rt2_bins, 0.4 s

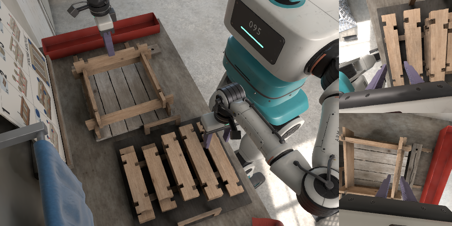R 476 -357 980, 0 0 -100, -14 -99 0, 34. L 303 121 874, -1 0 -100, 98 -18 -1, 62. Base. Camera 658 411 1709, -27 -47 -84, -87 49 1

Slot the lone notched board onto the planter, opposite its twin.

0 128 128 128 128 128 128 186 128 128 102 129 126 128 131 128 128 128
